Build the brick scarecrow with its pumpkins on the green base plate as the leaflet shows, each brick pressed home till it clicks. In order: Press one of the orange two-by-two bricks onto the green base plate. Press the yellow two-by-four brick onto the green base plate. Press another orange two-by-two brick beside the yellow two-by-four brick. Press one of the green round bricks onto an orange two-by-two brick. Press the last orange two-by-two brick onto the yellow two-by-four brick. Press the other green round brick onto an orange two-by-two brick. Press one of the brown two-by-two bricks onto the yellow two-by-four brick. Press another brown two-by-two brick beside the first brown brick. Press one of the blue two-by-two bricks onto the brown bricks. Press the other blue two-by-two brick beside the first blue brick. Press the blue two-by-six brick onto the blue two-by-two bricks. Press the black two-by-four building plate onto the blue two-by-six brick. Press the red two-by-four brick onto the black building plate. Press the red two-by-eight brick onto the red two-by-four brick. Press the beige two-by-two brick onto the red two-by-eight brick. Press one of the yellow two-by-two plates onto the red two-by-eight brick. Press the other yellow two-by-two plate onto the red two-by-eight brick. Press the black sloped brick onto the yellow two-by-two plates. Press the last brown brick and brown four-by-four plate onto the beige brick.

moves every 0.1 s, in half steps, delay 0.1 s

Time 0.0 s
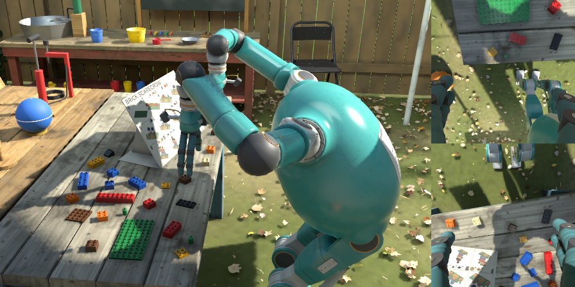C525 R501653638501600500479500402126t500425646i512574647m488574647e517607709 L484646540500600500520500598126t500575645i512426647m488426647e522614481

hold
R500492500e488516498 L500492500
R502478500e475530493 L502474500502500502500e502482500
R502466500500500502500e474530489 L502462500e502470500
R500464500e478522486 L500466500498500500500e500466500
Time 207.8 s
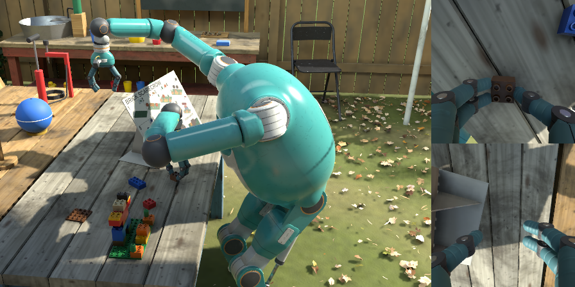C525 R392652699500600500400500508054t500464646i512535647m488534646e453604739 L461707628503600498421503561025t500521644i512478646m488479646e458648554

L411496443498486500500
L411498441498486502500
L411498441500486500500
L411496443500486500500
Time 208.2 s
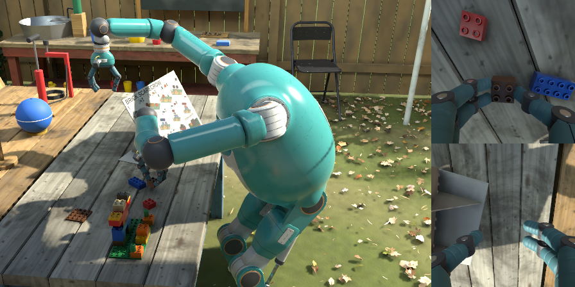C525 R392652699500600500400500508054t500464646i512535647m488534646e453604739 L442706615504600498415504553025t500521644i512478646m488479646e461645544

L411496443500486500500
L411496443500486500500
L411498441498486502500
L411498443498488502500
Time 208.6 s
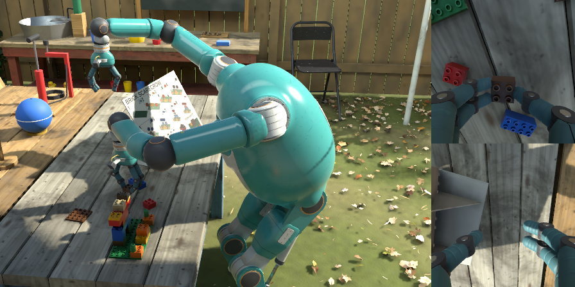C525 R392652699500600500400500508054t500464646i512535647m488534646e453604739 L423705602505600499410505543025t500521644i512478646m488479646e462644541

L411498443500488500500
L411496443500486500500
L413498445500486502500
L422504451498488502500
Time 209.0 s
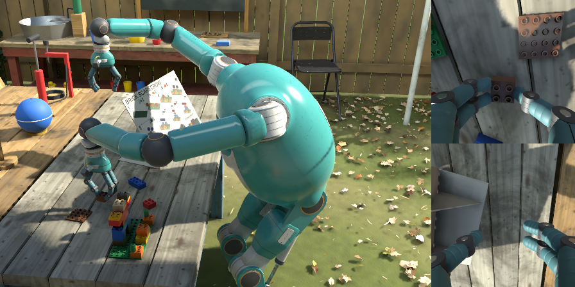C525 R392652699500600500400500508054t500464646i512535647m488534646e453604739 L403705590506600500406506534025t500521644i512478646m488479646e460642545

L435508457498490502500
L456514472
L477518483500498502500
L489512494
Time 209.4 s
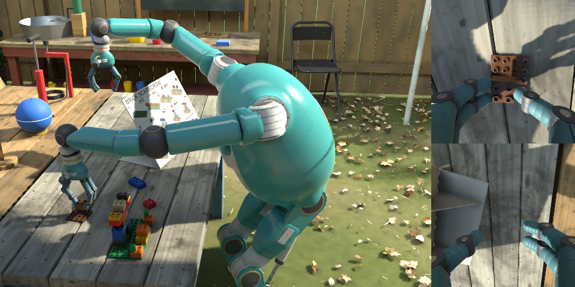C525 R392652699500600500400500508054t500464646i512535647m488534646e453604739 L390706581506600500404506528025t500521644i512478646m488479646e457642556

hold
hold
hold
L498504498500498500500
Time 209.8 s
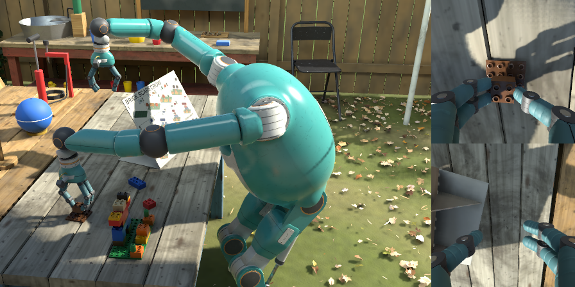C525 R392652699500600500400500508054t500464646i512535647m488534646e453604739 L388708580505600500404505528025t500521644i512478646m488479646e457643558

L497506495500496502500
L496510497
L498512498
L500512500
